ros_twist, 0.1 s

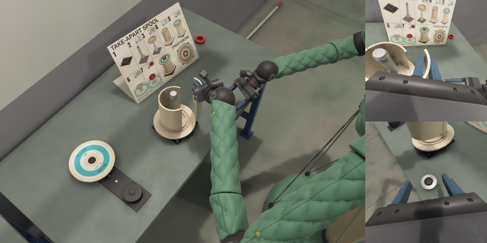R 611 44 84, 41 69 -60, 86 -52 0, 78. L 722 138 242, 72 -46 -53, -54 -84 0, 13. Camera 326 867 1258, 29 -45 -84, -84 -54 -1

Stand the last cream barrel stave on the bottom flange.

right_twist: {linear: {x: 0.000, y: 0.000, z: 0.000}, angular: {x: 0.00, y: 0.00, z: 0.00}}
right_gripper: {position: 0.078}
left_twist: {linear: {x: 0.085, y: 0.063, z: -0.086}, angular: {x: 0.00, y: 0.00, z: 0.00}}
left_gripper: {position: 0.000}
